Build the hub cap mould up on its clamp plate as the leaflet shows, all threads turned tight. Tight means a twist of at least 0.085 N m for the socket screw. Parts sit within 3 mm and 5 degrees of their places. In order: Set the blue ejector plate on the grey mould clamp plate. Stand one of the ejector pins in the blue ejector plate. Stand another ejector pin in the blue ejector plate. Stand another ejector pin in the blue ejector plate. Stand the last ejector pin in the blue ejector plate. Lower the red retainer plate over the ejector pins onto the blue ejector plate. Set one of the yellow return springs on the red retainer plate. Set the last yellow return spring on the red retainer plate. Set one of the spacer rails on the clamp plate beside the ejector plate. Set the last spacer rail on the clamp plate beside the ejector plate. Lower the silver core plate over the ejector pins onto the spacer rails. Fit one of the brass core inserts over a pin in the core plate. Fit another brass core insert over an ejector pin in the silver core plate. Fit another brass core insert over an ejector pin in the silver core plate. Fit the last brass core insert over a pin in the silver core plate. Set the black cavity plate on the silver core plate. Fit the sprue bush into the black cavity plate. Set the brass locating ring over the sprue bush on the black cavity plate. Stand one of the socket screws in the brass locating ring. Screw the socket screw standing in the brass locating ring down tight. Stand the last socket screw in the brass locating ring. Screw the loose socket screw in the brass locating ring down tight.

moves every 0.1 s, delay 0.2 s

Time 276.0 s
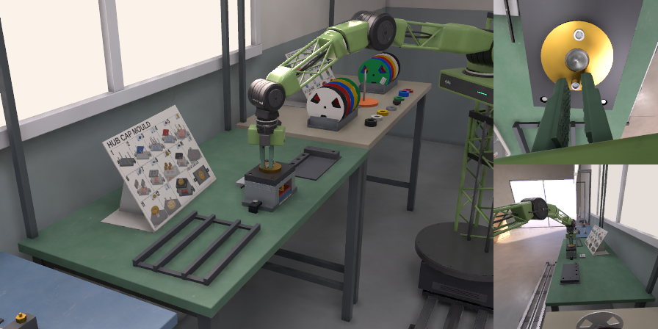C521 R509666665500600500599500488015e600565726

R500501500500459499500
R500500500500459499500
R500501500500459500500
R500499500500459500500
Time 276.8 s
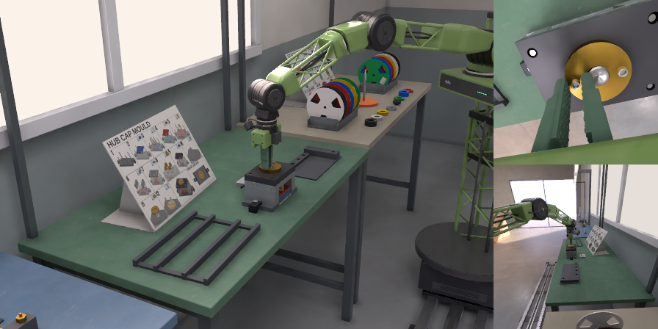C521 R509666665500600501544499590015e600565726

R500500501500459500500
R501500500500459500500
R500499500500459500500
R500501500500459499500
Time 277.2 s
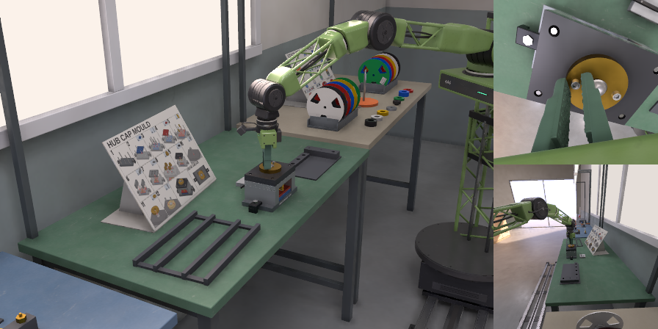C521 R509666665500600500483500599015e600564726

R500501500500459499500
R500500500500459500500
R500499500500459500500
R500499500500459500500
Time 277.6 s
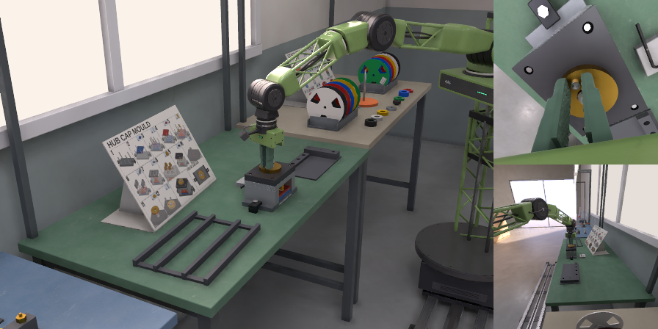C521 R509666665501600500429500571015e599565726

R499501500500459500500
R500500500500459500500
R500500500500459500500
R500500500500459500500
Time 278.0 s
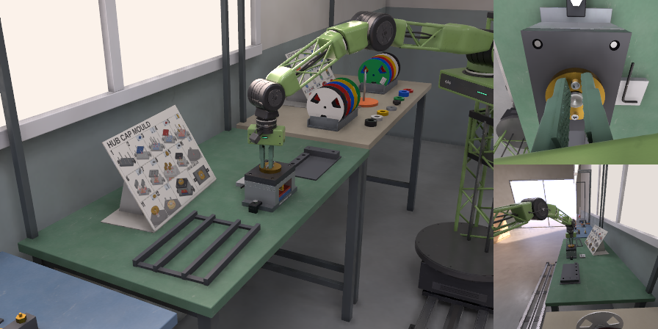C521 R509666665500600501401500516015e599565726

R500500500500459500500
R500500500500459500500
R500500500500459500500
R500500500500459500500
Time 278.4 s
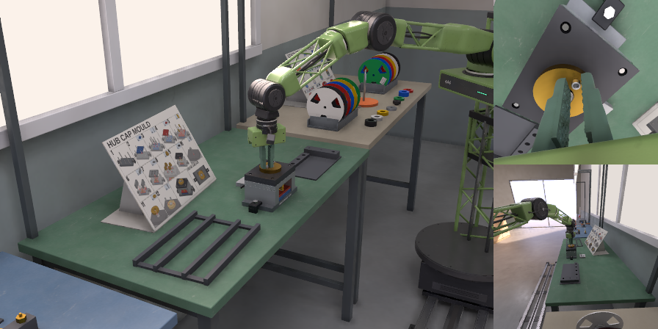C521 R509666665500600501410500456015e600565726

R500500500500459500500
R500500500500459500500
R500500500500464500485
R500500500500479500500
